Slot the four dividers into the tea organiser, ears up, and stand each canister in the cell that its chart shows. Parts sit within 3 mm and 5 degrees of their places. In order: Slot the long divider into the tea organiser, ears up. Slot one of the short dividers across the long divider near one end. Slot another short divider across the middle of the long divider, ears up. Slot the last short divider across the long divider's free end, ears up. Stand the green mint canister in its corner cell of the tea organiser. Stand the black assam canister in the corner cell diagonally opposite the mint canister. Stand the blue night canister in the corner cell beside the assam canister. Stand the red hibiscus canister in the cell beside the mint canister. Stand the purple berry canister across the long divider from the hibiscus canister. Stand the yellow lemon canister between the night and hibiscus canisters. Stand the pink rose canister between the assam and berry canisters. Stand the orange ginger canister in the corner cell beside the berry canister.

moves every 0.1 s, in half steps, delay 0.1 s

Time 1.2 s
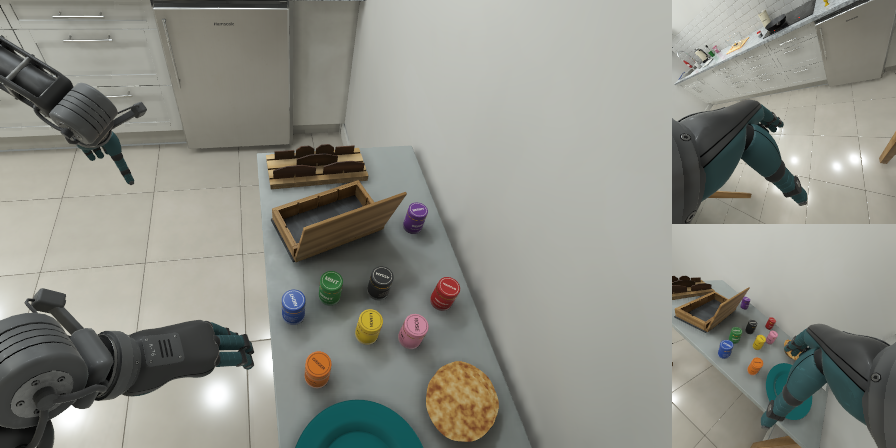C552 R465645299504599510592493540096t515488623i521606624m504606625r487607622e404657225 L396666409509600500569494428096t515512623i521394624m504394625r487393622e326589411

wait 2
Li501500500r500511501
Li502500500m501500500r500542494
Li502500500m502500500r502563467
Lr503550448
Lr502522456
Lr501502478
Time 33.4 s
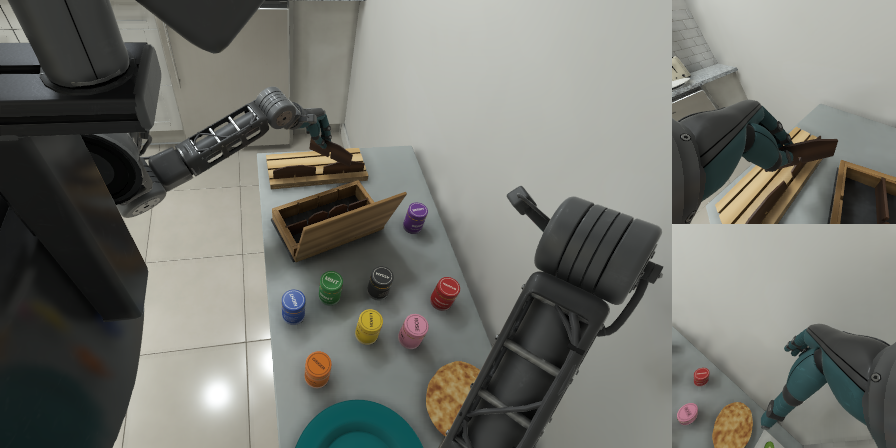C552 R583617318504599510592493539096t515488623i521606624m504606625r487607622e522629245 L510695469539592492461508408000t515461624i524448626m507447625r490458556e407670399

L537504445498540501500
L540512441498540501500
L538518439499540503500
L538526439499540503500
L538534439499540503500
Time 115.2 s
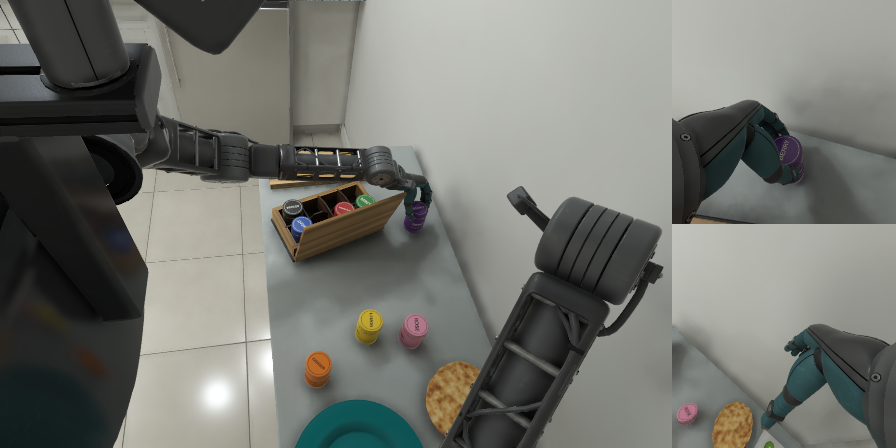C552 R583617318504599510592493539096t515488623i521606624m504606625r487607622e522629245 L573714434533590473436500423047t515486625i524424625m506423625r490459559e452659411

L460400516500492500500e446478545
L436406520500484500500
L413426519500476500500r500499498
L396446518500472500500
L388462517500468500500
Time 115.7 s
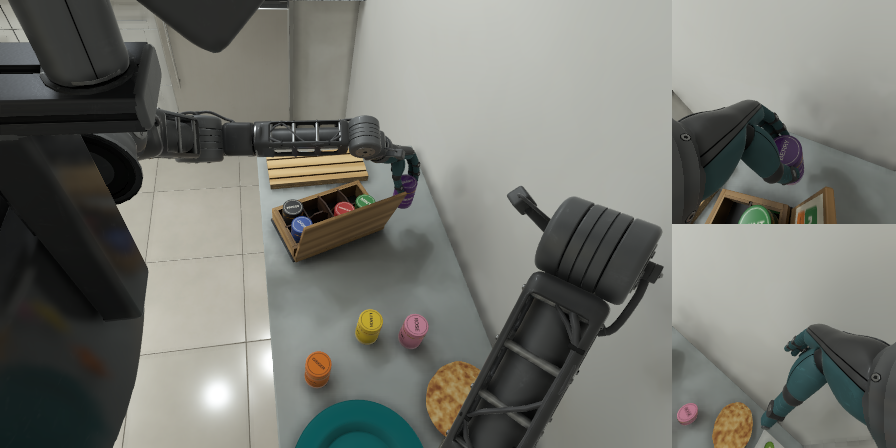C552 R583617318504599510592493539096t515488623i521606624m504606625r487607622e522629245 L556693438537590478448501415047t515486625i524424625m506423625r490458556e433655421

L383478517500468500500
L381492514500468500500
L380504513500468500500e398492490
L385512509500470500500
L395520507500472500500
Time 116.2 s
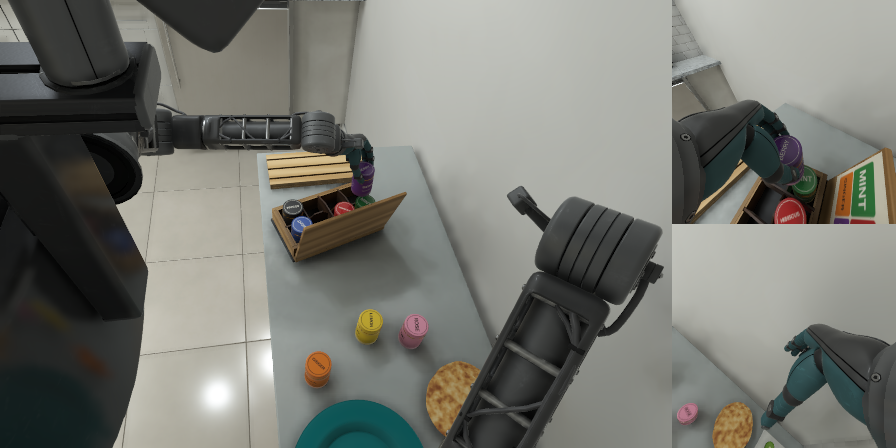C552 R583617318504599510592493539096t515488623i521606624m504606625r487607622e522629245 L527691441542590488472501404047t515486625i524424625m506423625r490458556e408653420

L417524504499478503500
L448520502499486503500
L475512503
L492506503500498500500
hold
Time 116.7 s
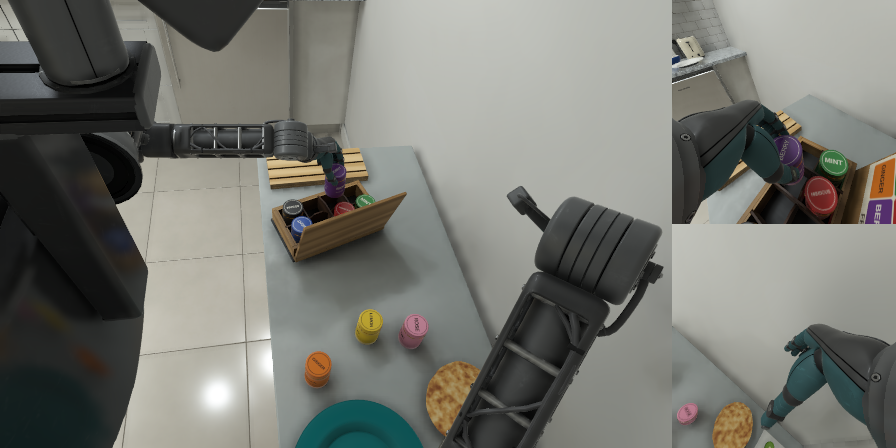C552 R583617318504599510592493539096t515488623i521606624m504606625r487607622e522629245 L515695442542590493483500402047t515486625i524424625m506423625r490458556e398655414

hold
hold
hold
L502508499e503498505
L506520498501500502500
L506532498
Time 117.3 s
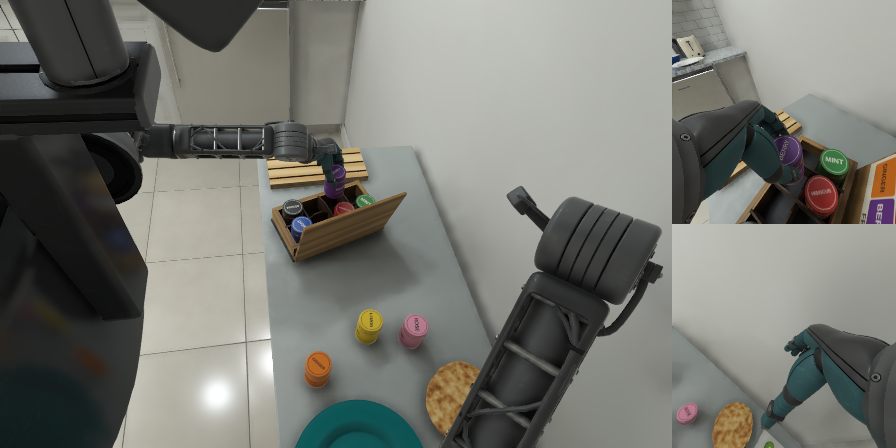C552 R583617318504599510592493539096t515488623i521606624m504606625r487607622e522629245 L516697442541591493483500402047t515486625i524424625m506423625r490458556e399655415

L503538498499500503500
L500544500
L500548500
L500552500e504512488
L499552498e505510489
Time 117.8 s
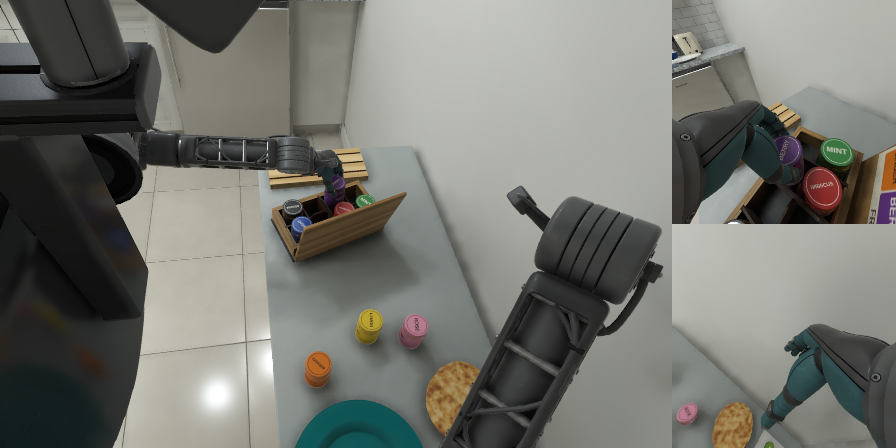C552 R583617318504599510592493539096t515488623i521606624m504606625r487607622e522629245 L516709442540591493483500402047t515486625i524424625m506423625r490458556e401658412

L500546500
L500538500
L500526500
L500518500
L500508500
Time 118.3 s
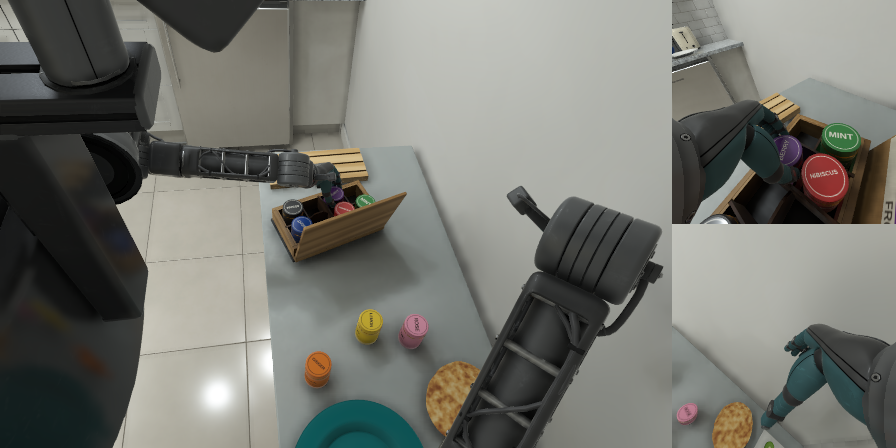C552 R583617318504599510592493539096t515488623i521606624m504606625r487607622e522629245 L516717442541591493483500402047t516486625i524424625m506423625r490458556e402660410

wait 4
L500500500500500500500
hold
Lt499484498r500499500
hold
L500500500
hold
hold
hold
L500504500500502500500t500489499i500505500m500506499
L499506498500504500500t500497500i500501500m500502500
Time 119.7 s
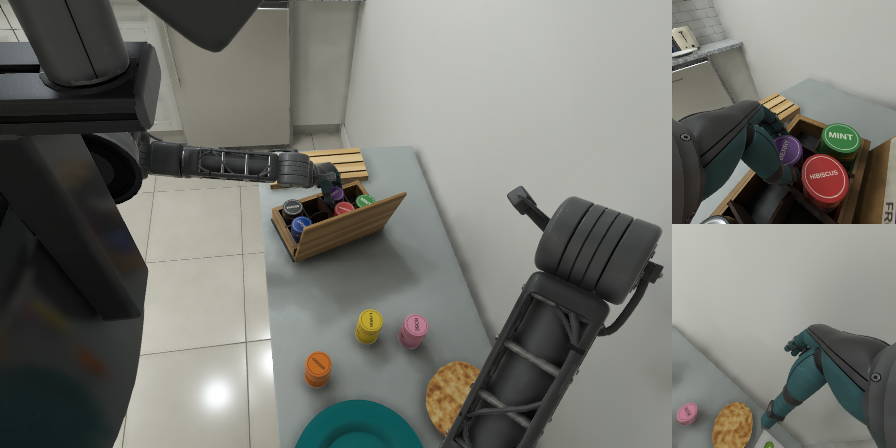C552 R583617318504599510592493539096t515488623i521606624m504606625r487607622e522629245 L516717442541591493483500402047t515486625i524424625m506423625r490457556e402660410

Lt500501500i500499500m500499500
L499506498t500503500i500496500m500497500
Lt500505500i500495500m500495500
L500500500
L500486500t500503500
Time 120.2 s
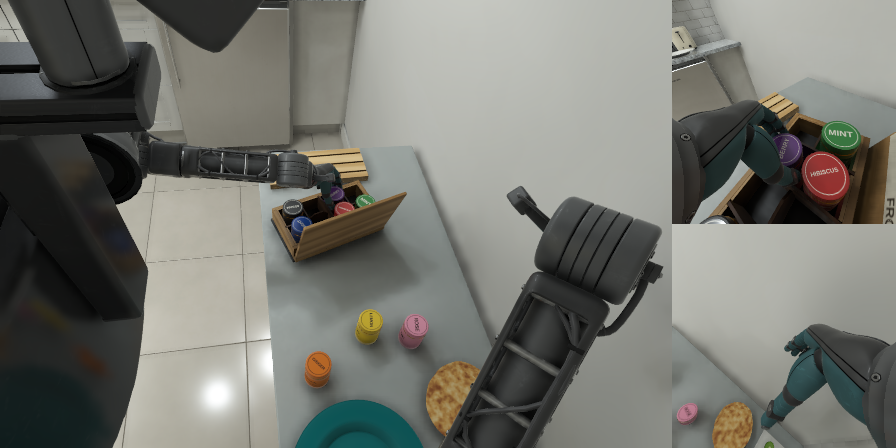C552 R583617318504599510592493539096t515488623i521606624m504606625r487607622e522629245 L516718442540591492481500402056t516491625i524420626m506419626r490457556e401660410

L500468500t500505500i500493500m500494500r500501502
L505444497500502500500t499503500r500501505
L511424495500504500500t499501500r500501505e498478526
L523406484500508500500r500501505e507474532
L531400474500510500500r500501505e518476534
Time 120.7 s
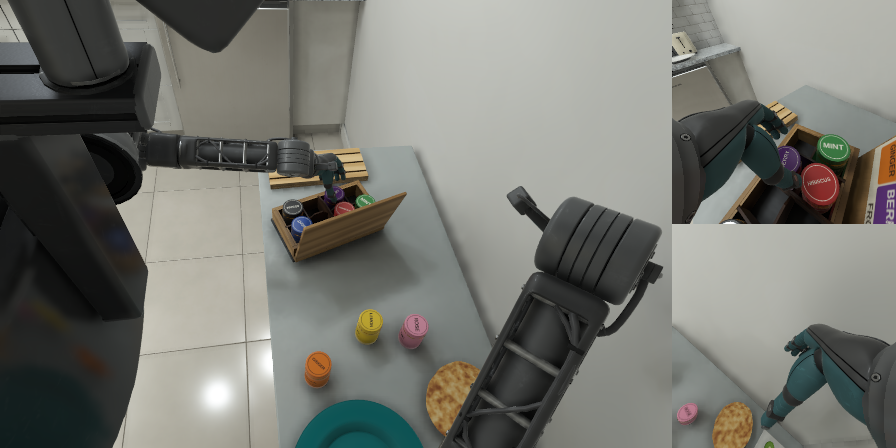C552 R583617318504599510592493539096t515488623i521606624m504606625r487607622e522629245 L517706441540591491479500402067t515495625i524413626m506413626r490458561e401657413

L537400462500512500500r500501504e528482529
L540404453500512500500r500501503e537486528
L541410443499512498500e543490524
L541418433499512498500e548494520
L539432419499512498500e553500514
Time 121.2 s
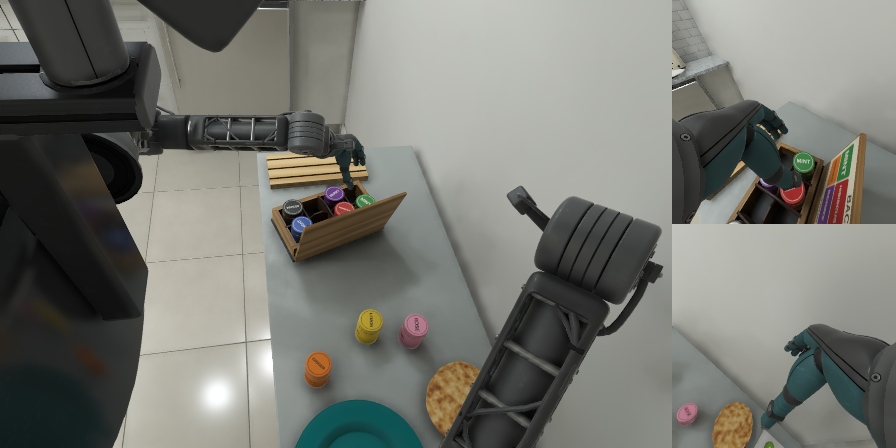C552 R583617318504599510592493539096t515488623i521606624m504606625r487607622e522629245 L527680428540591487469500405067t515494625i524413626m506413626r490460566e410653421

L538444411500514500500
L534466398500512500500
L530486392500512500500
L523508389497512499500
L519522390497512499500e539532468
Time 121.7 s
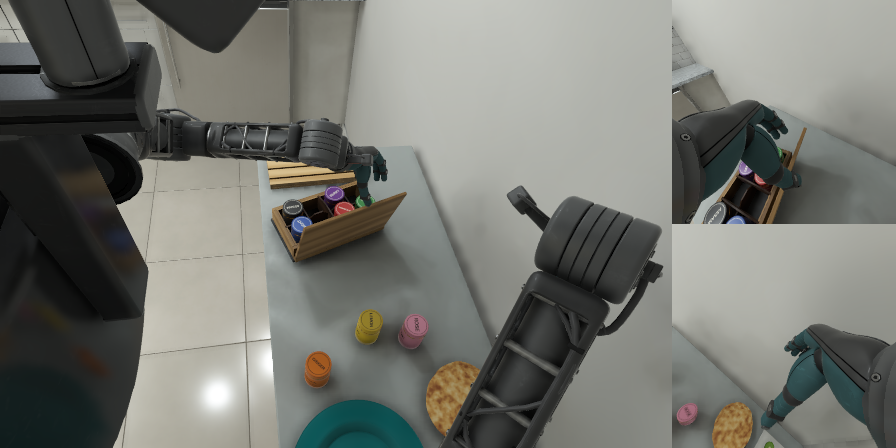C552 R583617318504599510592493539096t515488623i521606624m504606625r487607622e522629245 L535672403538591483459500409067t515494625i524413626m506413626r490460566e424658419

L514536393499510498500e533532463
L510544396500508500500e528534459
L507552398500508500500e521536454
L505558402500508500500e516534453
L503564406499508498500e511532453
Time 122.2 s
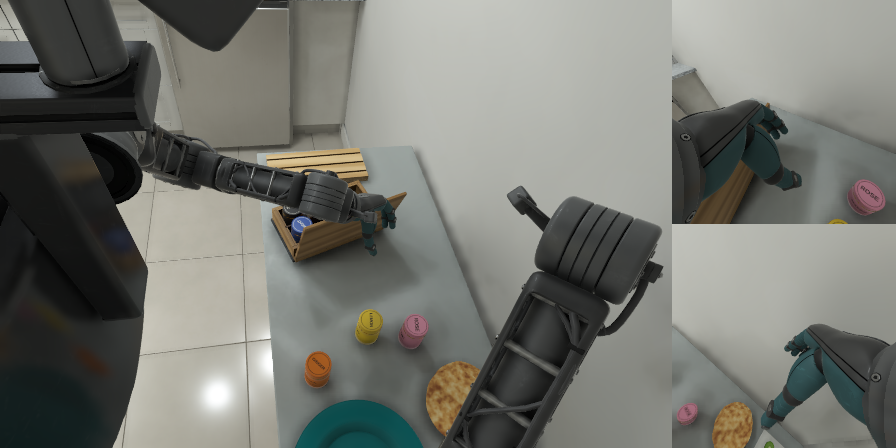C552 R583617318504599510592493539096t515488623i521606624m504606625r487607622e522629245 L538684377537591480452500412067t515494625i524413626m506413626r490460566e431666408

L500570408499508498500
L497576415500508500500
L496578420500508500500
L495576433
L494570449
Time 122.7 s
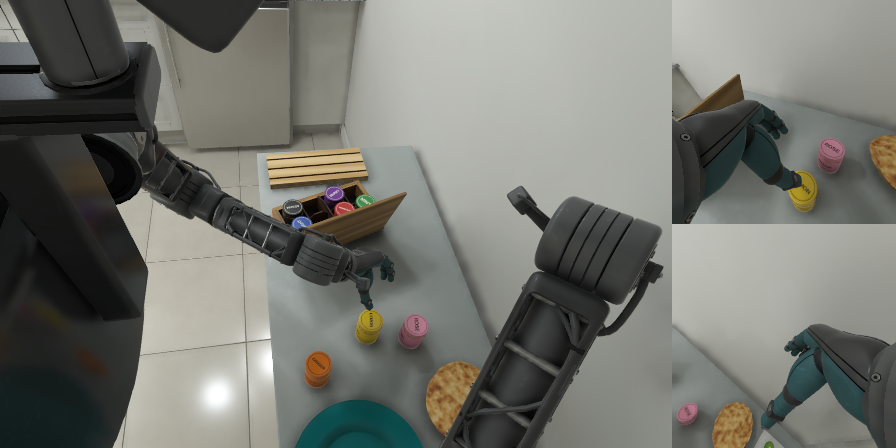C552 R583617318504599510592493539096t515488623i521606624m504606625r487607622e522629245 L537700357536591478447501415067t515494625i524413626m506413626r490460566e432672399

L496552469500502500500e497508485
L498532487
hold
hold
L500500500
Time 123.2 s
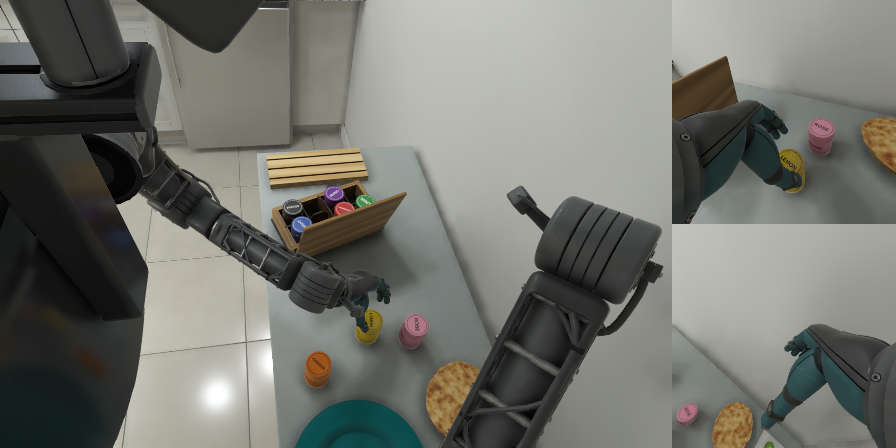C552 R583617318504599510592493539096t515488623i521606624m504606625r487607622e522629245 L537710352536591478446501416067t515494625i524413626m506413626r490460566e431674394

hold
hold
L499510498
L497520495
L497532495
L498536497t500497500i500504500m500505500
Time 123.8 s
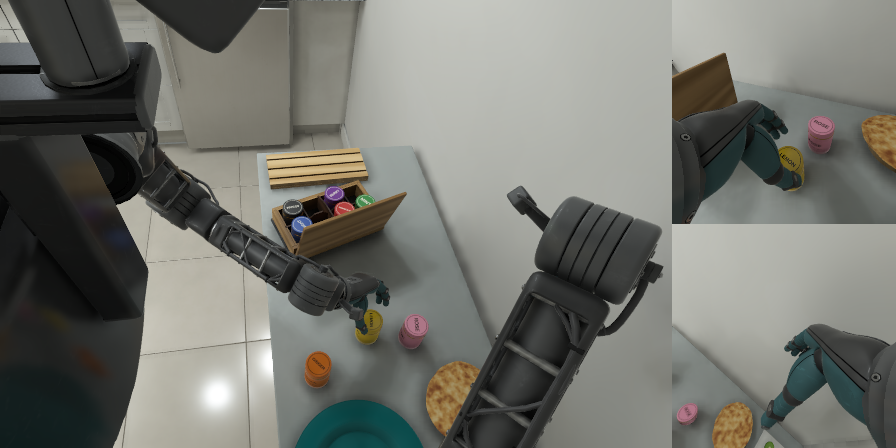C552 R583617318504599510592493539096t515488623i521606624m504606625r487607622e522629245 L536713351536591478446501416067t515494625i524413626m506413626r490460566e430675393

L499534498
L499528498i500504500m500505500
L500516500t500497500i500504500m500505500
L500508500i500504500m500505500
Lt500497500i500505500m500505500
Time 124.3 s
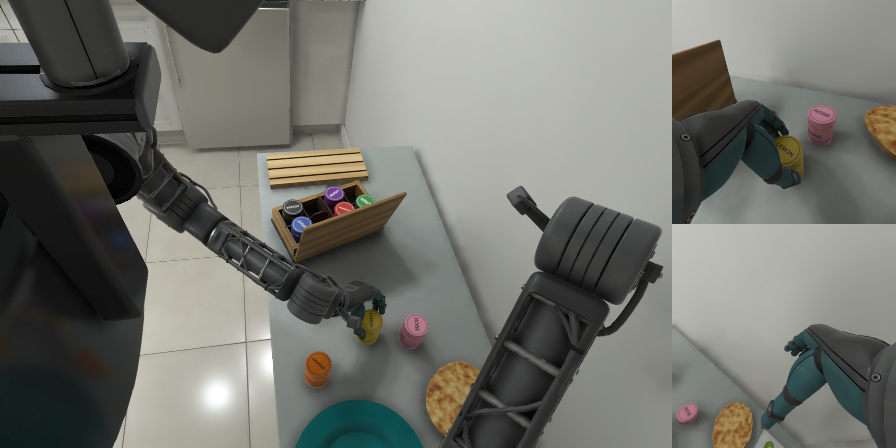C552 R583617318504599510592493539096t515488623i521606624m504606625r487607622e522629245 L536719351536591478446501416055t515490625i524419626m506420626r490460566e429675392

Lt500497500i500505500m501505500
Lt500497500i500505500m501506500
Lt500501500i500506500m500500499
Li500506500
Lt500499499i500501499m500502499
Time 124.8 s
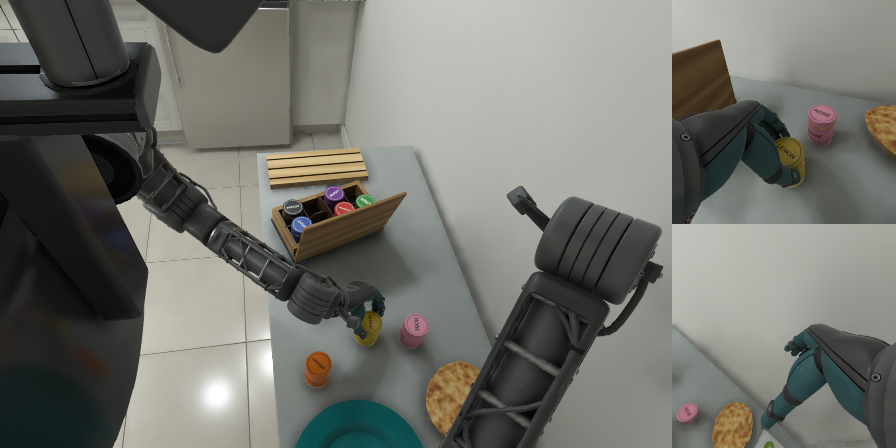C552 R583617318504599510592493539096t515488623i521606624m504606625r487607622e522629245 L536719351536591478446500416051t515491625i524426626m506423625r490460566e429675392

Lt500491499i499502499m500505499r500500499
Lt501485499i499504499m500508499r500500497
Lt501484499i499507499m500508499
L502490503r500500497
L507476510t501485498i499508499m500509498r500500497
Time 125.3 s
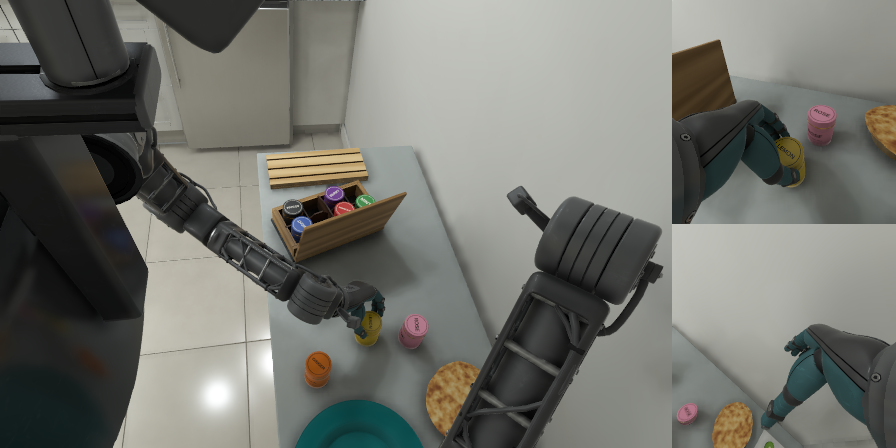C552 R583617318504599510592493539096t515488623i521606624m504606625r487607622e522629245 L536719351536591478446500416048t515488624i524426625m507425625r490460563e429675392

L522458528e516490520
L540446555500498500500t501484498r500500497e528484529
L556442578500496500500e536480534
L563442588498494501500r500499497e537478533
L563446588498494501500e539478532
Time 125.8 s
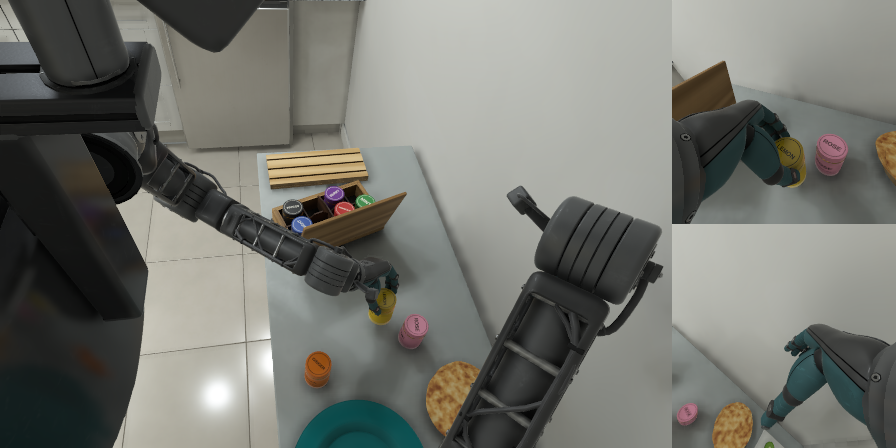C552 R583617318504599510592493539096t515488623i521606624m504606625r487607622e522629245 L546706365536591478448500414048t515488624i524426625m507426625r490459558e436671399

L564446589500494500500e540476530
L561448592r500499499
L561448592502494499500
L559450593500494500500
L558452594500492500500i500507499r499499499
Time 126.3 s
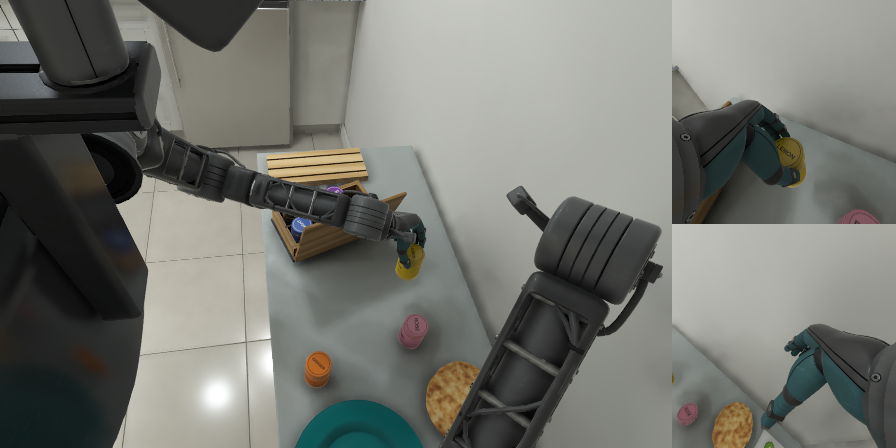C552 R583617318504599510592493539096t515488623i521606624m504606625r487607622e522629245 L560694385537591480452500412048t515488624i524426625m507426625r490458557e444666405

L554452599500492500500e538468527
L548454601500492500500
L537456606500490500500
L522462609500486500500
L500464612502484499500
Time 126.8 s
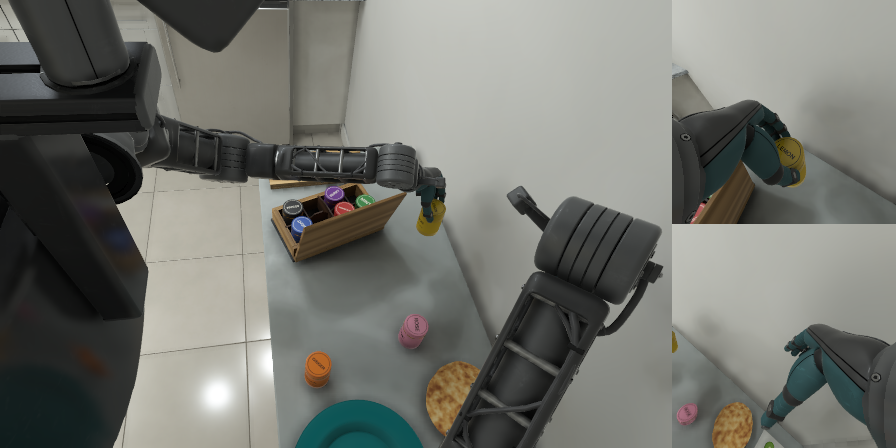C552 R583617318504599510592493539096t515488623i521606624m504606625r487607622e522629245 L572682413539591483460500408048t515488624i524427626m507426625r489457556e454658411

L479464610502484499500e481472540
L454466602502486499500
L432470591500490500500
L410480567500494500500
L394496537
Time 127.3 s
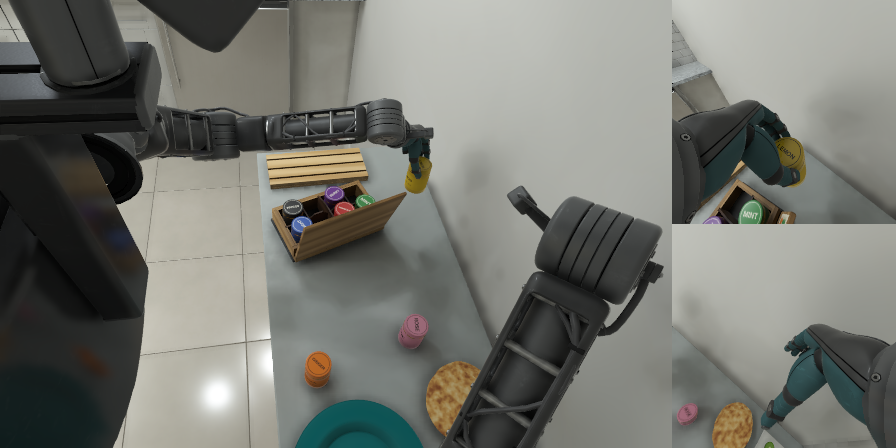C552 R583617318504599510592493539096t515488623i521606624m504606625r487607622e522629245 L560674437541590487470500405048t515488624i524427626m507426625r489457556e442652422

L387514505
L385528482e383486517
L390536467e387488505
L394542459e392492492
L396546455e395498478
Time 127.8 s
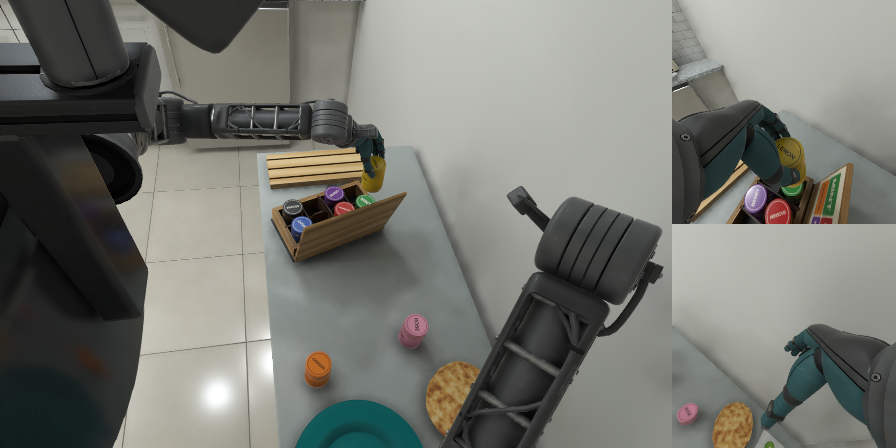C552 R583617318504599510592493539096t515488623i521606624m504606625r487607622e522629245 L535680434541590487470500405048t515488624i524427626m507426625r489457556e419650425

L399550453e398500468
L405552454501498502500e406502463
L417550458
L438542467
L464530479
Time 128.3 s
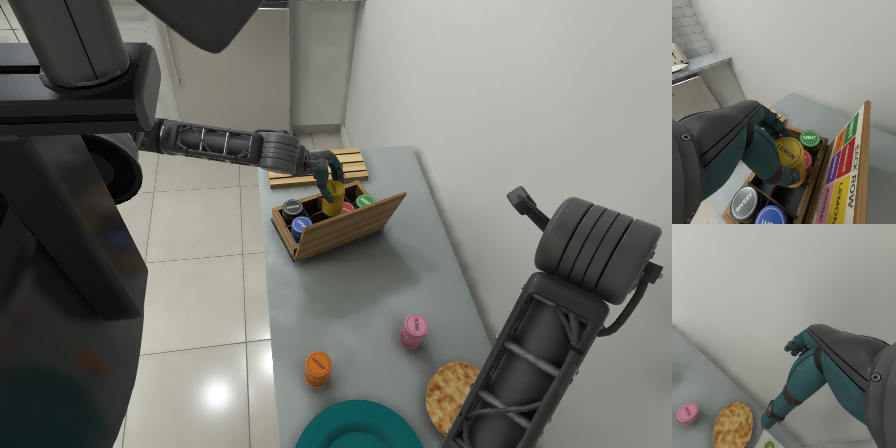C552 R583617318504599510592493539096t515488623i521606624m504606625r487607622e522629245 L511693422541591488470500404048t515488624i524427626m507426625r489457556e392650416

L484516491
Lm499509497
L500502500
hold
hold
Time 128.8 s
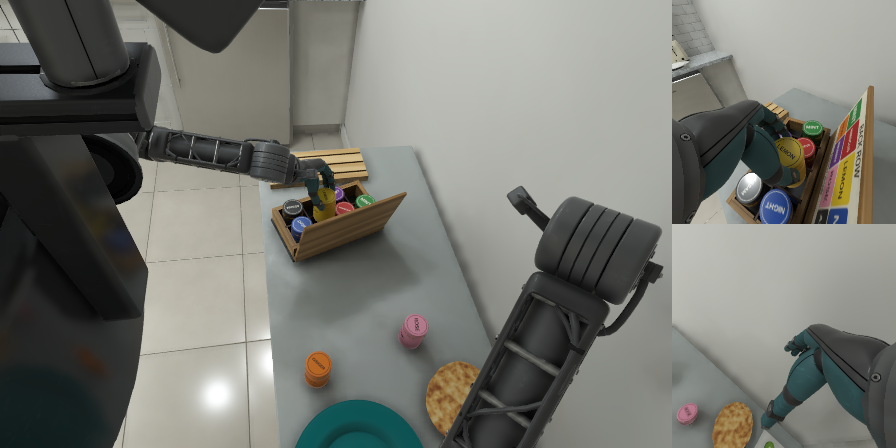C552 R583617318504599510592493539096t515488623i521606624m504606625r487607622e522629245 L509695421541591488470500404047t515489624i524427626m506426625r489457556e390650414

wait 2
L503510501501502502500
L504524502502502503500
L504540502502500503500e511508498
L501550502e508510494
L500558500501500502500
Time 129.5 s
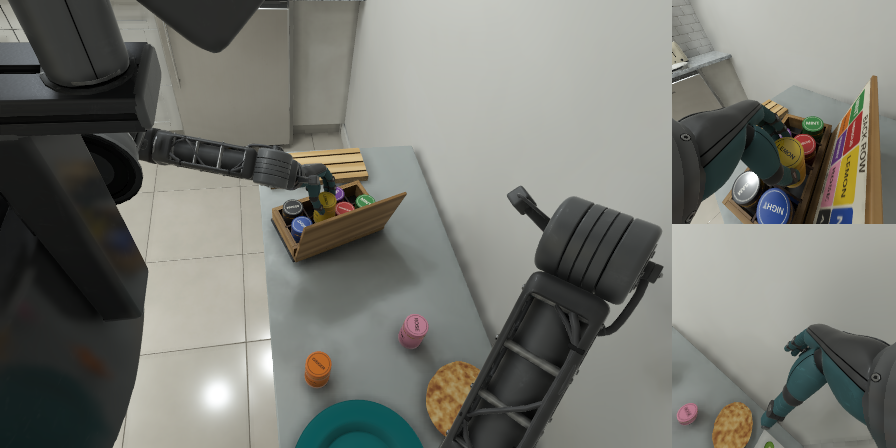C552 R583617318504599510592493539096t515488623i521606624m504606625r487607622e522629245 L509702421539591489470501405047t515489624i524427626m506426625r489457556e392651414

L500560500
L500558500
L500550500
L500538500
L500524500
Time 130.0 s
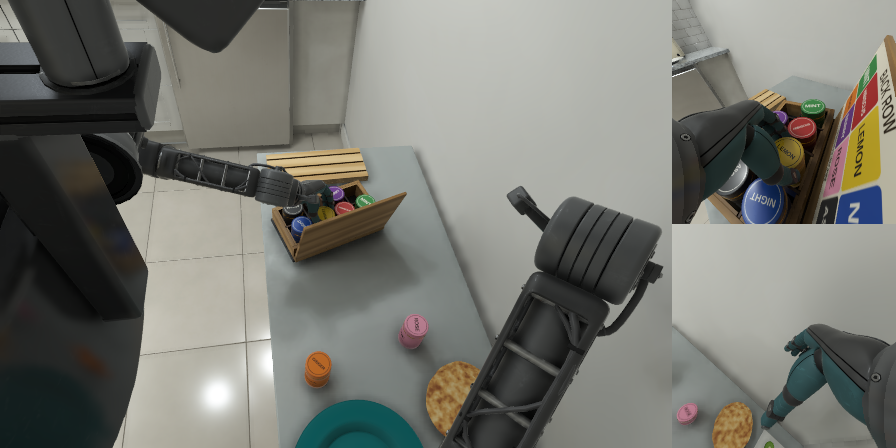C552 R583617318504599510592493539096t515488623i521606624m504606625r487607622e522629245 L509715421538592489470501405047t515489624i524427626m506426625r489457556e393656410

hold
L498504501
hold
hold
hold
L500500500
hold
hold
hold
L500500500
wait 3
L500502500500502500500t500489499i499505499m500506498
L498504501500504500500t500497500i500501500m500502500
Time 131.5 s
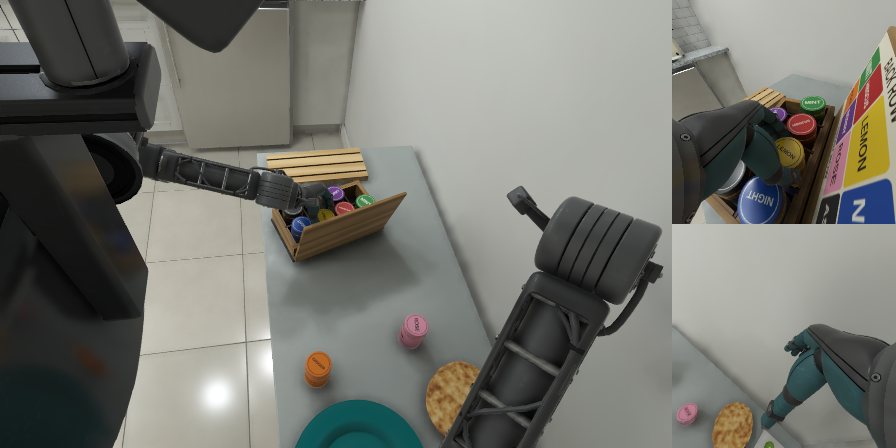C552 R583617318504599510592493539096t515488623i521606624m504606625r487607622e522629245 L510716421538592489470501405047t516489624i524427626m506426625r489457556e393656409

L497506499t500501500i500499500m500499500
Lt500503500i500496500m500496500
L499504498t499504500i500493500m500493500
L500498500i500491500m500492500r500502505
L501484502t499498500i500494500r501503506
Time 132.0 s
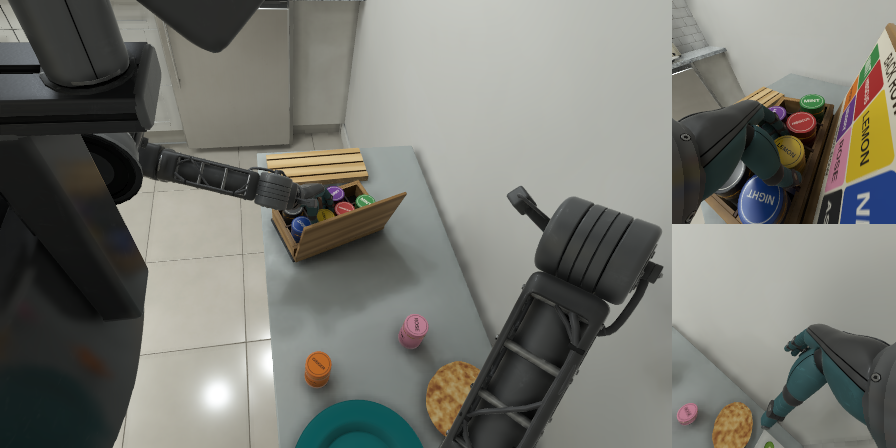C552 R583617318504599510592493539096t515488623i521606624m504606625r487607622e522629245 L509717421538592488468501405057t516493624i524421626m506421625r489457556e392656410

L501466502t500501500i500493500m500493500r501503507
L506440505t500501500r500501505
L514418510500502500500r500500504e504474531
L524400513e514468541
L531392513499502498500e524470542
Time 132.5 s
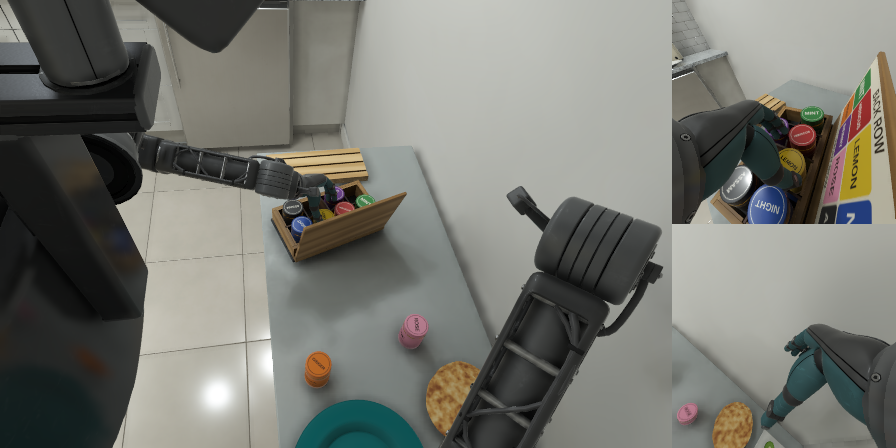C552 R583617318504599510592493539096t515488623i521606624m504606625r487607622e522629245 L511704423538592488468501405067t515494624i524413626m506412625r490460565e393651415

L539390507499502498500e536478541
L545394498499504498500e549484539
L558404482e571490539
L568416465500504500500
L577442442499504498500
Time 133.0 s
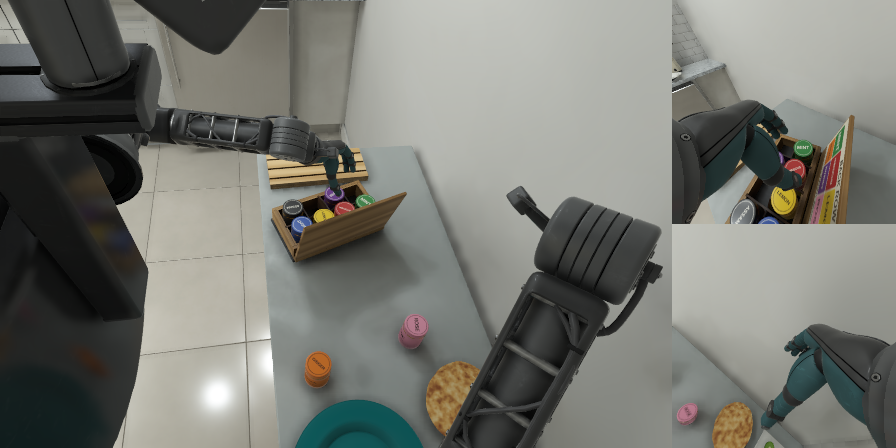C552 R583617318504599510592493539096t515488623i521606624m504606625r487607622e522629245 L522678422539591487465501406067t515494624i524413626m506412625r490460566e407648425

L578466427497504499500
L573492413497504499500
L566508406499504498500
L558524401499504498500
L552534399499504498500
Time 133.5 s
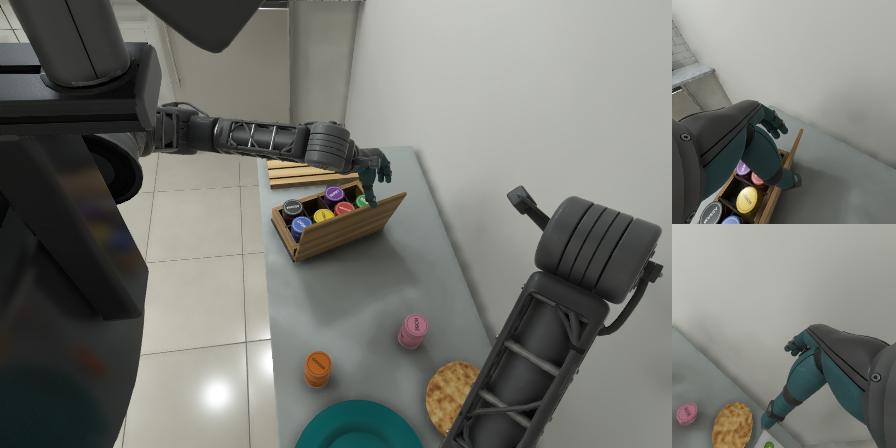C552 R583617318504599510592493539096t515488623i521606624m504606625r487607622e522629245 L539673402539591485462501407067t515494624i524413626m506412625r490460566e431657419

L548542401
L544548402500504500500e555536442
L541554404e548532443
L537556406499504498500e542528442
L536562407e537528438
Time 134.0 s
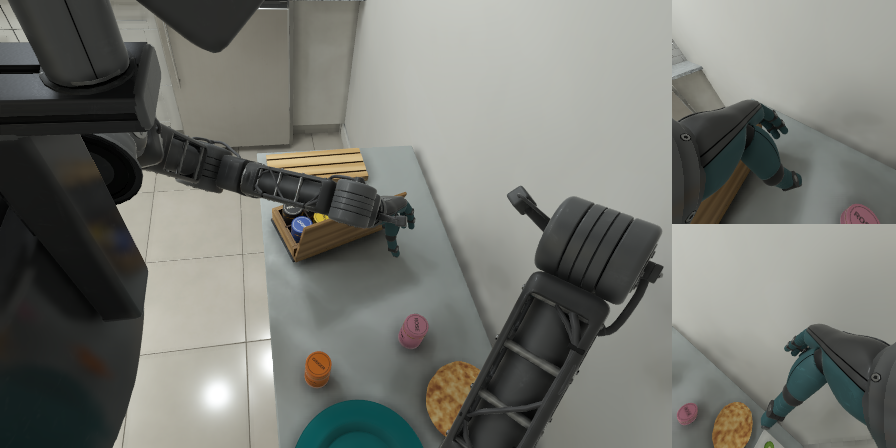C552 R583617318504599510592493539096t515488623i521606624m504606625r487607622e522629245 L551685378538591484460501408067t515494624i524413626m506412625r490460566e445666404

L535564410
L535570413500502500500
L534572416
L529570429500502500500
L523564442499502498500
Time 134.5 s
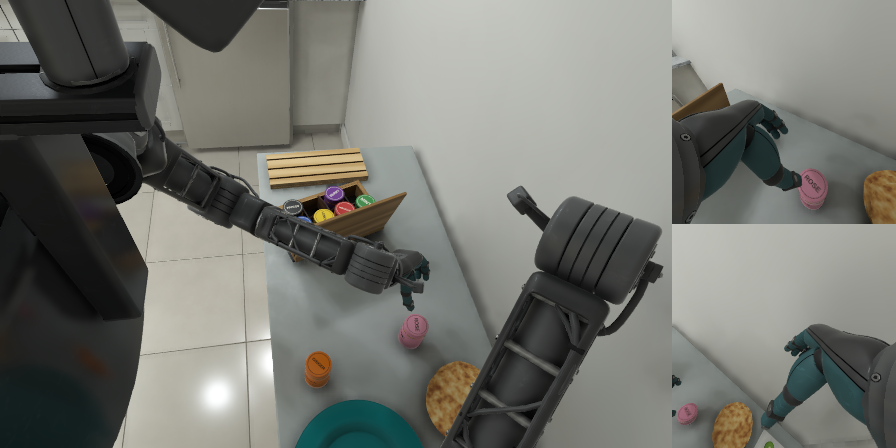C552 R583617318504599510592493539096t515488623i521606624m504606625r487607622e522629245 L560701356538591483458500409067t515494624i524413626m506412625r490460566e454672388

L515546465
L506530484e508502490
L502512496
hold
L500500500
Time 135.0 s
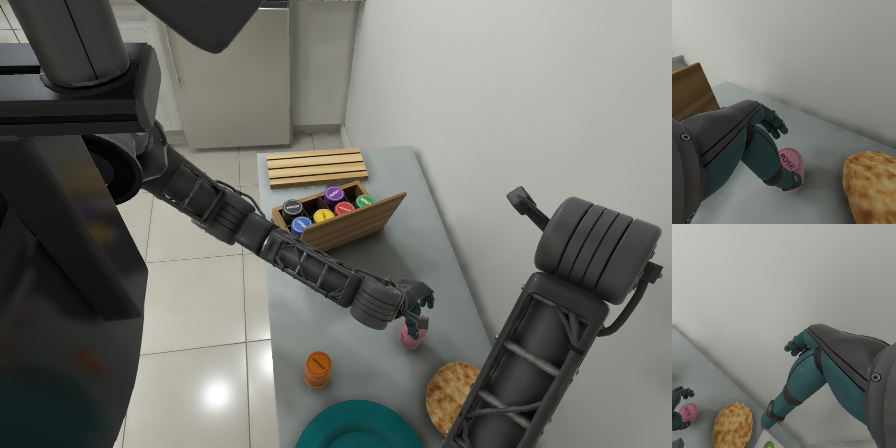C552 R583617318504599510592493539096t515488623i521606624m504606625r487607622e522629245 L563710350539590482458500409067t515494624i524413626m506412625r490460566e455672384

hold
hold
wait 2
L497510499
L494520499
L493532497
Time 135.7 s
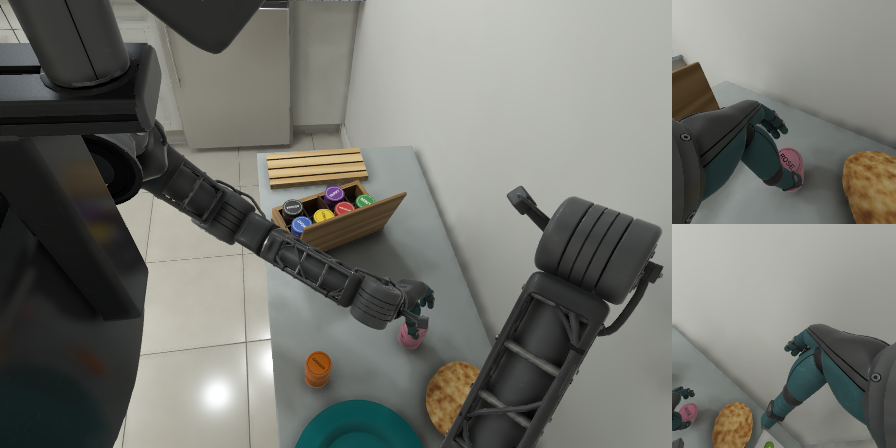C552 R583617318504599510592493539096t515488623i521606624m504606625r487607622e522629245 L562711350539590482458500409067t515494624i524413626m506412625r490460566e455673384

L496534498t500495500i499504500m500505500
L499534498
L500528500t500495500i500504500m500505500
L500518500t500495500i500504500m500505500
Li500505500m500505500
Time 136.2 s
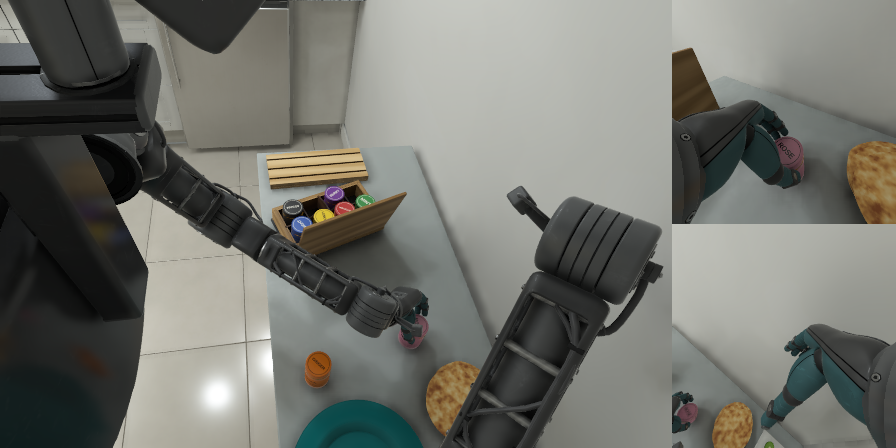C552 R583617318504599510592493539096t515488623i521606624m504606625r487607622e522629245 L562718350539590482458500409058t515490624i523417626m506417625r490460566e454674383

Lt500496500i500505500m500505500
Lt500496500i500505500m500505500
Lt500501500i500505500m500499500
Lt500498500i500501500m500501500
Lt500491499i500503499m500503499r500500499
Lt500485498i499505499m500506499r500500497
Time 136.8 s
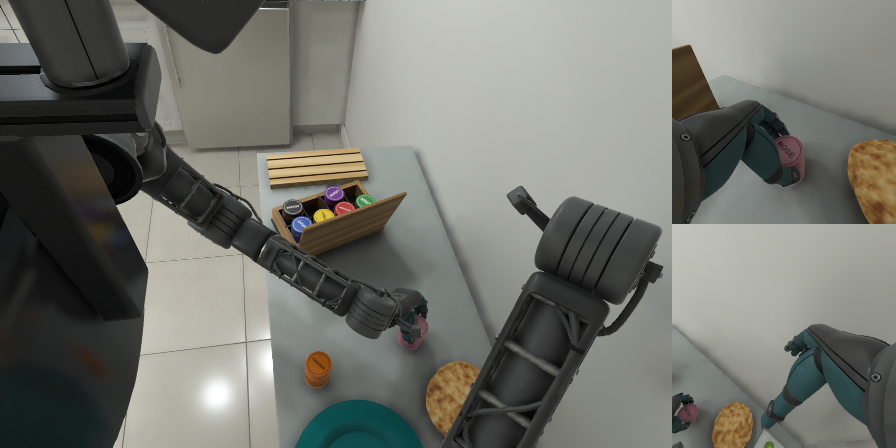C552 R583617318504599510592493539096t515488623i521606624m504606625r487607622e522629245 L562719350539590482458500409050t515487624i524422626m506422625r490460565e454674383

Lt501485498i499507499m500507499
Lt501485498i499508499m500508498r500500497
Lr500500497
L499490503
L501472504r500500497
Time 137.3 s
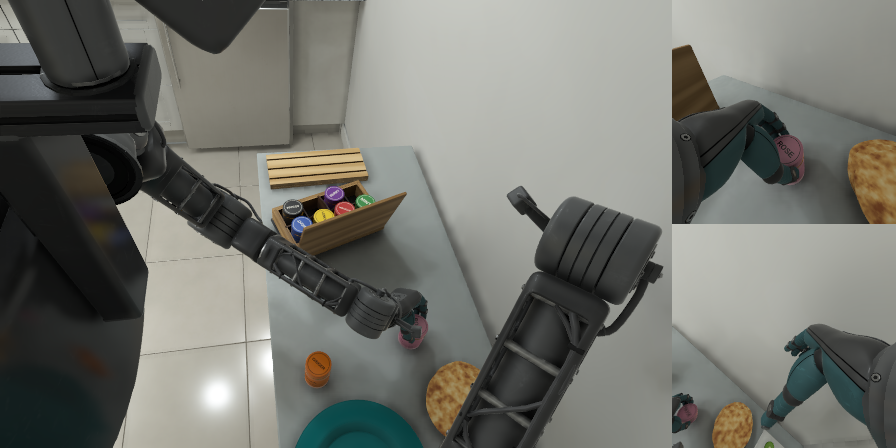C552 R583617318504599510592493539096t515488623i521606624m504606625r487607622e522629245 L562719350539590482458500409048t515485624i524423625m506423625r490460561e454674383

L503448522
L510428549t501485498r500499497e506484540
L515418577e506476554
L518420592e507474559
L521432597r500499499e503474557
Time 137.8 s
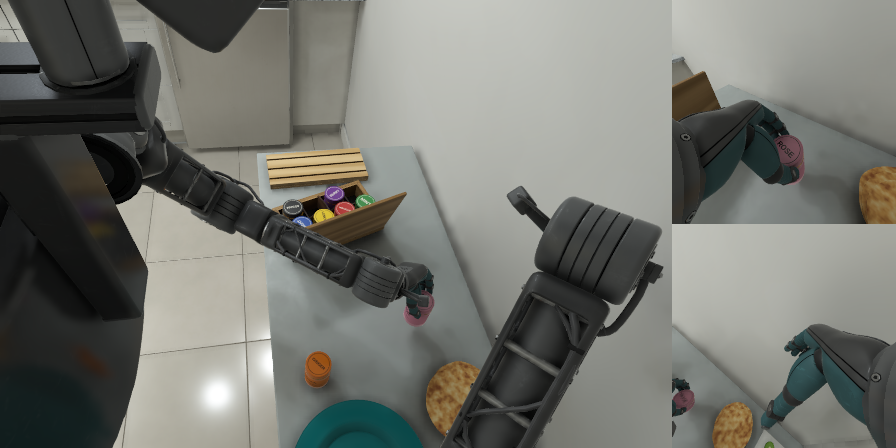C552 R583617318504599510592493539096t515488623i521606624m504606625r487607622e522629245 L564702363539590482458500409048t515485624i524423625m506423625r490459557e454670392

L522442602e503472554
L526450608e502470552
L526456611r500499499e502468549
L525464614e501468548
L525466614
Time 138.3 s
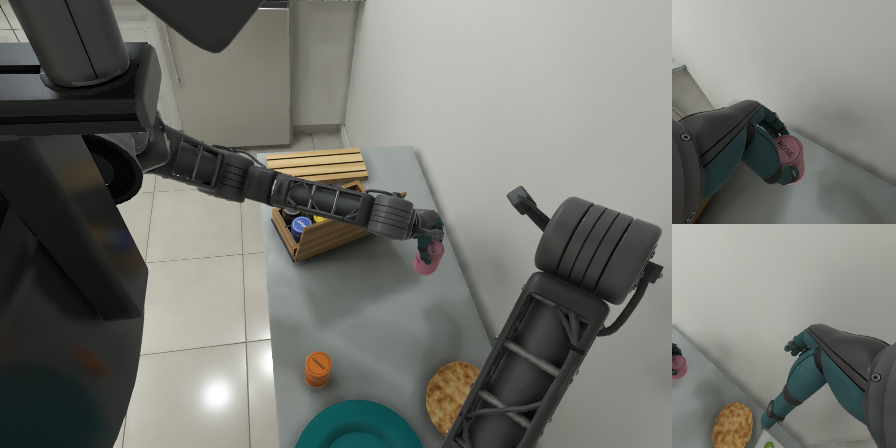C552 R583617318504599510592493539096t515488623i521606624m504606625r487607622e522629245 L570690389539590482458500409048t515485624i524423625m506423625r490457556e454662405

L521470614
L515474616500498500500
L506474618500496500500
L497474619500494500500e490468541
L478476612500492500500e475468544
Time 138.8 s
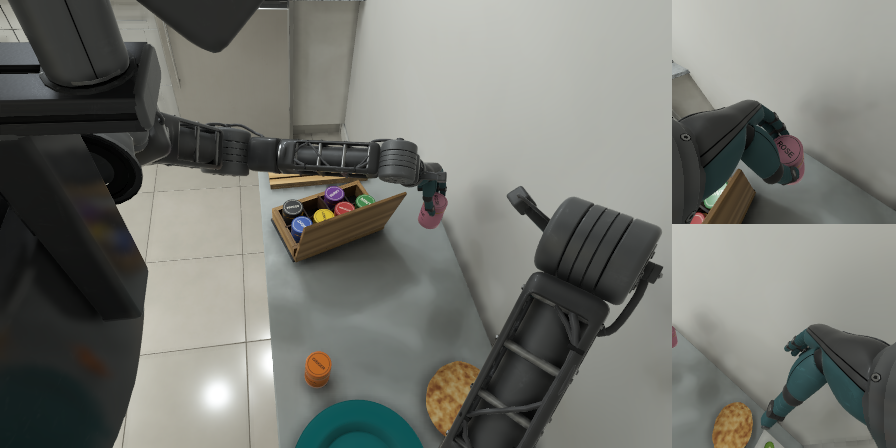C552 R583617318504599510592493539096t515488623i521606624m504606625r487607622e522629245 L573683418539590483460500409048t515485624i524423625m506423625r490457556e453655415

L456476606500492500500e457470547
L430478589500490500500e435474547
L408480568500490500500
L391486546501488502500
L383490527503490501500
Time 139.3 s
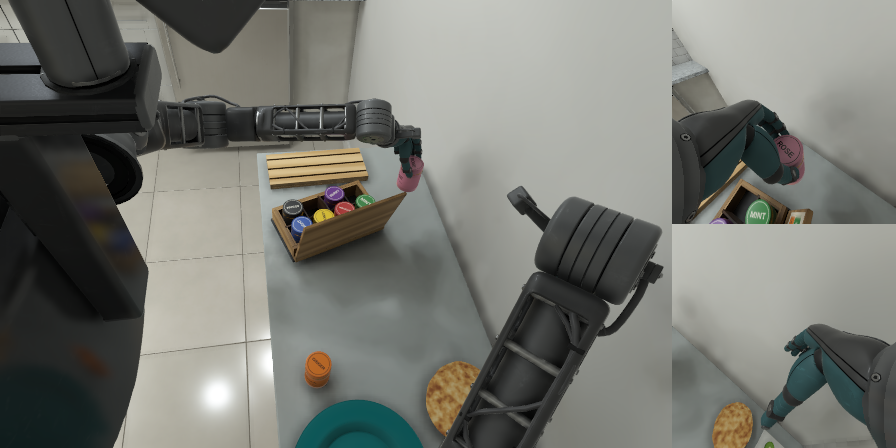C552 R583617318504599510592493539096t515488623i521606624m504606625r487607622e522629245 L555678439540590486468500405048t515485624i524423625m506423625r490457556e436648426

L381496514502490499500
L382502501500490500500e386476511
L382512494498490501500e389500484
L380522488498490501500e388514465
L382536487501490502500e388516454
